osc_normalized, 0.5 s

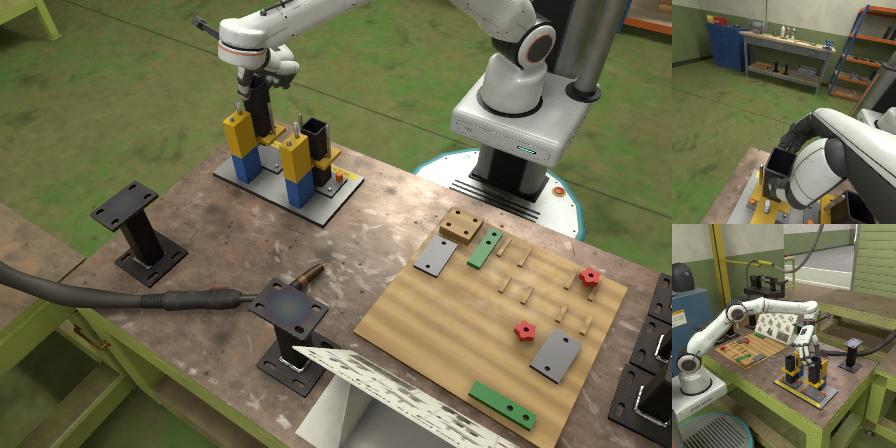R 514 -478 244, 0 -43 -90, -100 -1 0, 44, tips 21 34 176, 33 99 178, 9 99 178, -14 61 80, -31 59 73. Base. Camera 1274 324 981, -52 -40 -76, -57 82 -5

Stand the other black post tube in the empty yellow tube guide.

[-0.004, 0.003, -0.211, 0.000, 0.000, 0.000, 0.58, 0.000, 0.000, 0.000, 0.000, 0.000, 0.000, 0.000, 0.000, 0.000, 0.000, 0.000, 0.000, 0.000, 0.000, 0.000, 0.000, 0.000, 0.000]
